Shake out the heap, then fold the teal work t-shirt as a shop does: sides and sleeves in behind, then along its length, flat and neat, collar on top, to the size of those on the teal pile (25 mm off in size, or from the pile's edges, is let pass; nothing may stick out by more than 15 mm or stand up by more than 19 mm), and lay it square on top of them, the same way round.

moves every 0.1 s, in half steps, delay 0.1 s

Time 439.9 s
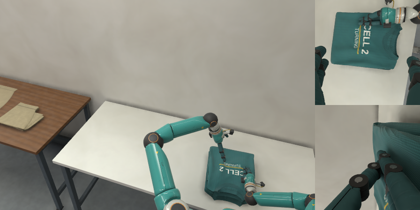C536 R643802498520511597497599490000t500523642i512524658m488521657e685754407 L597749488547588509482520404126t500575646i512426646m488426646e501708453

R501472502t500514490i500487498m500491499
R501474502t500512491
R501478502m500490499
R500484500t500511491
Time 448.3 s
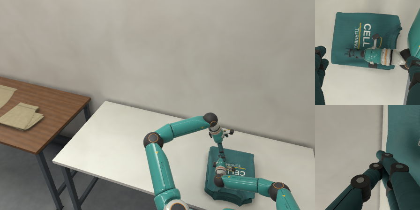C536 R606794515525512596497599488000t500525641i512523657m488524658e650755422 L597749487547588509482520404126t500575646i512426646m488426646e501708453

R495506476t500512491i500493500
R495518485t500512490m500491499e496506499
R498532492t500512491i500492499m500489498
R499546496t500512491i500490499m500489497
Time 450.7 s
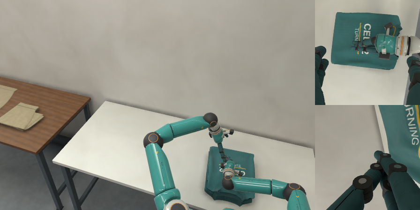C536 R614787504524521595468594488000t500524642i512519656m488523658e664752419 L597749487547588509482520404126t500575646i512426646m488426646e501708453

R560484478498504536500t500510493i500495498m500491497
R558486478498504536500t500509493i500495499
R552484480498506536500t500510492m500493497
R545484482496504535500i500494500m500490497
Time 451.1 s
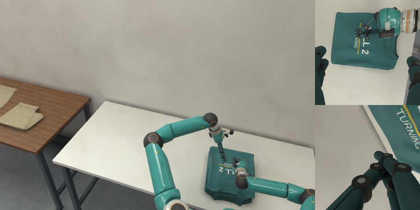C536 R627784499520528594443581488000t500525641i512520655m488521656e679752411 L597749488547588509482520404126t500575646i512426646m488426646e501708453

R537484485496506535500i500494500m500491498
R529484487495512533500
R524486489495514531500t500510493i500494500m500492499
R522486491495516531500t500511493i500494500e516494489
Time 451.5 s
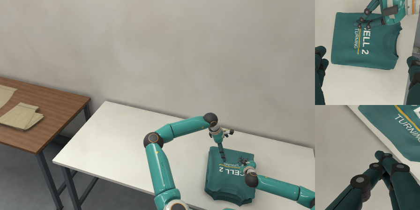C536 R634780496518537591423563490000t500525641i512521656m488520656e688752405 L597749487547588509482520404126t500575646i512426646m488426646e501708453

R524486489493516533500i500494501m500493500
R524484489493516533500t500509493i500494500
R522486489493516531500i500495500m500488498
R522488489493516531500t500509494i500496500m500491498
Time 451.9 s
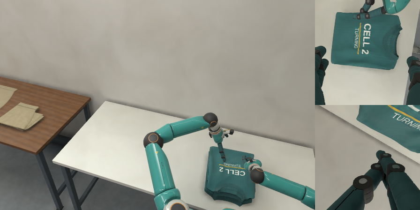C536 R639777494519546587409542497000t500525641i512523658m488521657e692751402 L597749487547588509482520404126t500575646i512426646m488426646e501708453

R522486489493516531500i500497499
R520486490493516531500i500496499m500491499
R520488490495516531500t500507495i500493498m500494500
R520488490495516531500i500492498m500490499
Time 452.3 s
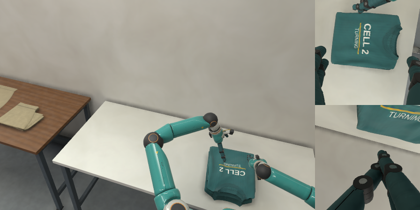C536 R644775491517555582402519507000t500524642i512525658m488520657e694751399 L597749488547588509482520404126t500575646i512426646m488426646e501708453

R518488490493514533500t500507495i500491497m500493500
R516488491493514533500t500508494i500492497
R516488491493516531500t500509494i500495497m500494499
R514486492493516531500t500509494i500496498m500496500
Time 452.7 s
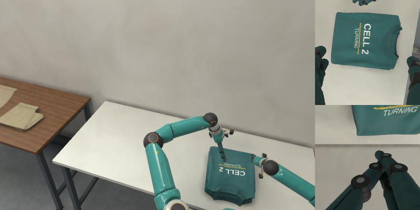C536 R648772489512562578402496518000t500524642i512520656m488522658e697751396 L597749488547588509482520404126t500575646i512426646m488426646e501708453

R514488492493516531500i500495499
R512488490495516531500t500507495i500495500m500498499
R510488491495516531500m500496499
R510488491493514533500i500495500m500493498
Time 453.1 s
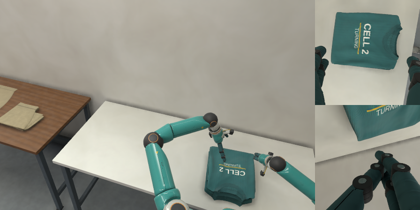C536 R650770487506568573409474531000t500525641i512521656m488522657e699752394 L597749488547588509482520404126t500575646i512426646m488426646e501708453

R508488493493514533500t500507495i500493500m500491497
R507488494493516531500i500495501m500491498
R504486493493516531500t500507494m500489498
R502486493493516531500t500508494i500495500m500494500
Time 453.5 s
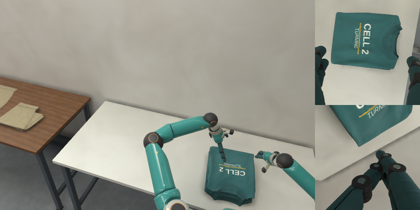C536 R652767485497572569422455543000t500525641i512523658m488519656e700753392 L597749488547588509482520404126t500575646i512426646m488426646e501708453

R502488493492518530500t500509494
R498488494489520526500t500509494i500492499m500491499
R496486495486522523500t500509494i500491498m500492500
R496484495486524523500t500508495m500493500
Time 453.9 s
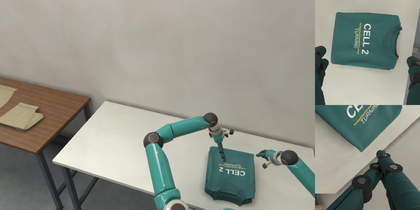C536 R651764484491575565440444557000t500524642i512523658m488520657e699754392 L597749487547588509482520404126t500575646i512426646m488426646e501708453

R496484495484524524500i500496499m500493499
R494486493484522524500t500507495i500497500m500496499
R494486493484524524500i500496500m500494499
R494486493484524522500i500496500m500493498
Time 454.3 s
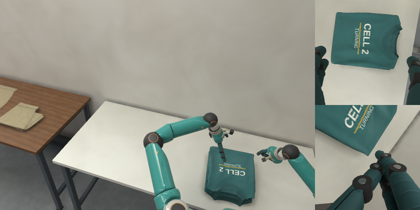C536 R650761482488581558462442572000t500523642i512522657m488523658e697752396 L597749488547588509482520404126t500575646i512426646m488426646e501708453

R491484492484524522500t500509494m500493498
R491484492486524523500i500497500m500494497
R489484493486524523500i500496500
R489486493484522524500t500508494i500494499
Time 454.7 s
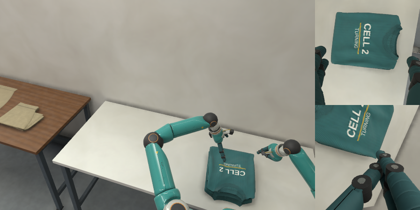C536 R648758480484585551486447584000t500524642i512524658m488521657e694751399 L597749488547588509482520404126t500575646i512426646m488426646e501708453

R489486493484522524500i500491499m500490497
R488486493484524522500i500493499m500494499
R486484494484524522500t500509494i500495500
R484484494486524523500t500509494m500495500e496486507
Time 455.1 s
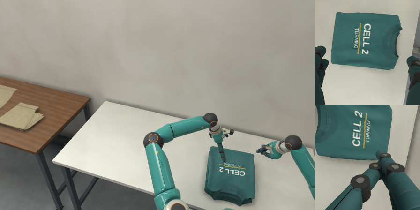C536 R646755479477587544509457590000t500524641i512523658m488518655e692749402 L597749488547588509482520404126t500575646i512426646m488426646e501708453

R481486493484522524500i500495499e504478501
R483484493484522524500t500507495i500494498m500494500e502480501
R486486494487520521500i500495498m500494500
R486490496490516516500i500496499
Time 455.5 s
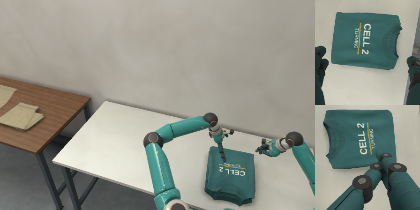C536 R642751477469587538531471591000t500525641i512522657m488520657e691746403 L597749487547588509482520404126t500575646i512426646m488426646e501708453

R491494498494510508500t500507494i500495500
R496496499497504503500
Rt500509494m500493498
Rt500509494i500496500
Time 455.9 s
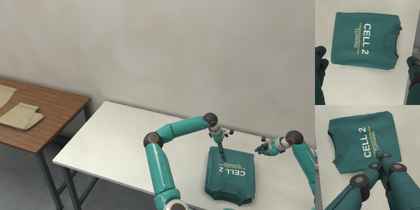C536 R640750476467587536539477589000t500524642i512522657m488520657e690745404 L597749488547588509482520404126t500575646i512426646m488426646e501708453

Rt500507496i500492500m500498500
Rt500499500i500496500m500503501
Rt500473511i500512500m500519501
Rt500443514i500530497m500538497
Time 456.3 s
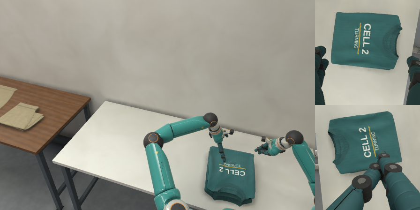C536 R640750476467587536538477589000t500523642i512524658m488521657e690745404 L597749488547588509482520404126t500575646i512426646m488426646e501708453

Rt500413508i500553490m500550492
Rt500425497i500547488m500543489
Ri500529492m500525492
Rt500477492i500515494
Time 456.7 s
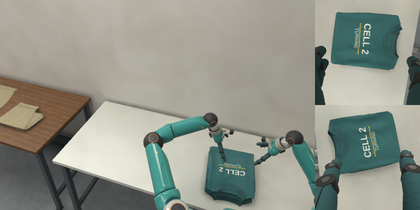C536 R640750476467587537538477589112t500439652i512567651m488569650e690745404 L597749488547588509482520404126t500575646i512426646m488426646e501708453

Ri500509496m500503498
Ri500503498
R504500493i500501499e510496493 L494500495
R508500479499500496500i500499500e523486480 L483500486501500504500
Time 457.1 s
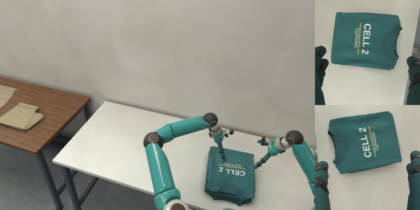C536 R640750476467587536538477589126t500424646i512577647m488575647e690745404 L597749487547588509482520404126t500575646i512426646m488426646e501708453

R513500461498500492500i500498500m500500499e529484472 L470500476502500506500
R517498445497500490500m500499500e533484465 L457500467502500508500
R521502437497500490500t500501500e541478456 L451504462503500510500
R523502437497500490500e539478457 L451502461503500511500
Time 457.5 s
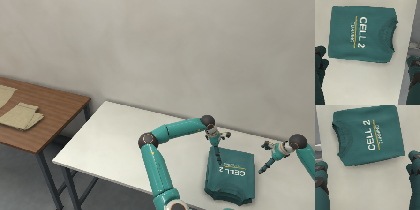C536 R643750467472589536537476590126t500424646i512574647m488574647e696742399 L589749482543590511481521404126t500575646i512426646m488426646e496706450

R523502437495500491500e537474456 L451502461503500511500
R520500435495500489500e534468452 L449500461503500511500
R521500437495500489500e530472455 L449500461503500511500
R521500437495498489500e528476454 L449502461503500511500
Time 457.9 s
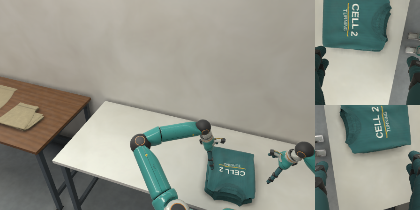C536 R648750453479592534536475590126t500425646i512574647m488574647e705737389 L578749473536592514479522405126t500575646i512426646m488426646e487704445

R523504437495500491500e528470448 L451506461501500510500
R523498437497500490500e525466444 L451498461503500510500
R519500444495500491500 L456502465503500510500
R515500458496500493500 L467500474502500508500
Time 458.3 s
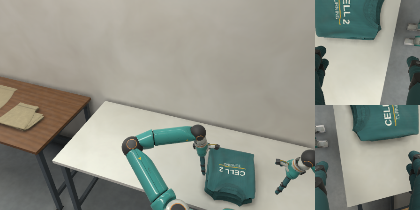C536 R653750439485594531534475591126t500425646i512574647m488574647e711730377 L567750465529594516478523405126t500575646i512426646m488426646e479702439

R508502477 L481502487
R504500493 L493500496499500502500
hold
hold
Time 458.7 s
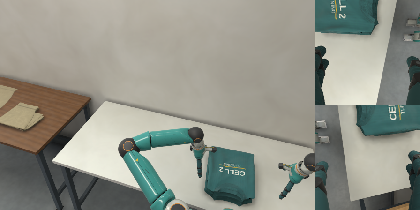C536 R655750435487595530533476591126t500425646i512574647m488574647e712729373 L563750462526595517477523405126t500575646i512426646m488426646e475702437

hold
hold
hold
hold
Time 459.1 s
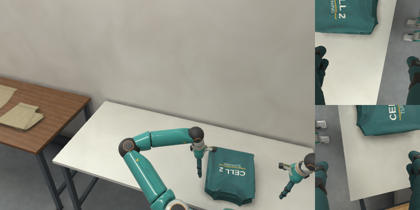C536 R655750435487595530533476591126t500425646i512574647m488574647e712729373 L564750462526595517477523405126t500575646i512426646m488426646e476702437

hold
hold
hold
hold
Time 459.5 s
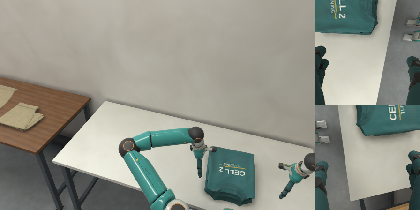C536 R655750435487595530533476591126t500425646i512574647m488574647e712729373 L564750462526595517477523405126t500575646i512426646m488426646e476702437

done
